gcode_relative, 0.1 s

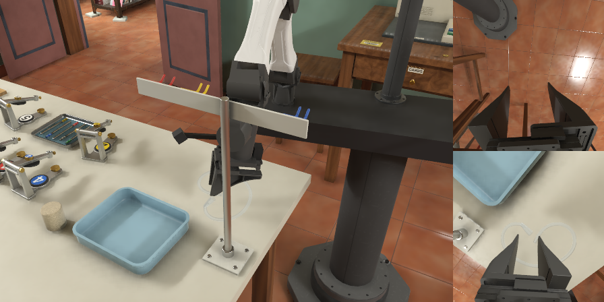R 480 -375 848, 13 -14 -98, -91 -41 -6, 38. L 398 299 880, -3 1 -100, 2 100 1, 75. Camera 1143 -117 1437, -78 -26 -57, -31 95 -2

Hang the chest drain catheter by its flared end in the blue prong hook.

T1 G91 G1 X0.0 Y0.0 Z0.0 A-0.2 B0.0 C0.4 S38.0
